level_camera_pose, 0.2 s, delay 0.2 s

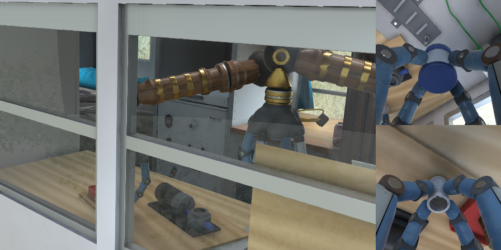R -155 478 1182, 0 100 0, -35 0 94, 27, tips 0 -23 178, 23 1 178, 0 24 179, -24 0 178. L 205 339 989, 0 100 0, 80 0 -61, 49, tips 0 34 178, 34 0 178, 0 -35 178, -34 0 178. Base. Camera 538, 1 22 98, 100 -5 0
R461620545500600500465500594027t500500500i500500500m500500500r500500500 L551585497500600500580500439049t500500500i500500500m500500500r500500500 B500500500

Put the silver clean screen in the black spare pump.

R461619546500600500465500594012t500510495i486499493m500485492r513501493 L551585497500600500580500440034t500487494i480498492m501521491r519502492
